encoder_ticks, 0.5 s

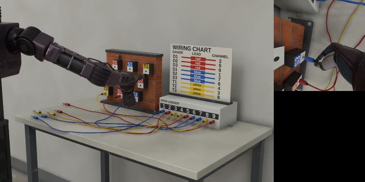R joints 28 61 -36 74 78 -46 134, 555 -397 64, 78 51 -35, -14 -40 -90, 0, tips 13 30 104, 14 43 105, 6 36 57, -8 33 51, -17 33 46. Torso joints 720. Base. Camera -1294 -1157 561, 91 35 -22, 36 -93 0
2368,2738,1633,2894,2931,1524,3578,0,13,30,104,14,43,105,6,36,57,-8,33,51,-17,33,46,720,0,0,2048

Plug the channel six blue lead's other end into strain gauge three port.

2419,2697,1630,2819,2935,1497,3529,0,15,49,97,18,25,96,6,36,54,-8,34,49,-17,33,45,720,0,0,2048
